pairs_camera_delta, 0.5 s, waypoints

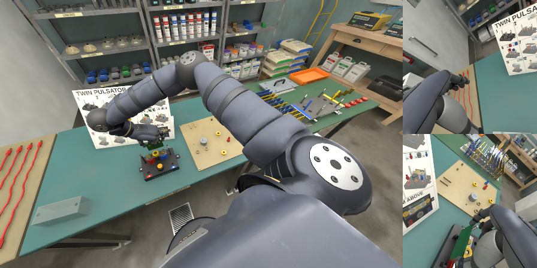R -212 36 593, -1 61 79, 92 -30 25, 44, tips 15 7 124, 15 87 125, 6 45 63, -10 43 56, -22 41 51. L -534 36 307, 0 63 78, 63 61 -49, 96, tips 15 12 123, 21 -106 124, 4 -106 125, -13 -107 122, -28 -104 102. Base. Head -39 51. Camera 609, 0 -63 -78

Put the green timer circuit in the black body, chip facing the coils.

R: position x=-6 y=+14 z=+8 rotation rx=-0.7 ry=-0.2 rz=-1.0 grip=-15 thumb thumb_x=+0 thumb_y=+10 thumb_z=+0 index index_x=+0 index_y=-10 index_z=+0 middle middle_x=+0 middle_y=+0 middle_z=+0 ring ring_x=+0 ring_y=-1 ring_z=+0 little little_x=+1 little_y=-1 little_z=+1 | L: position x=+0 y=+0 z=+1 | base forward=+0 left=+0 turn_left=+0.0 | head pan=+0.2 tilt=+0.0
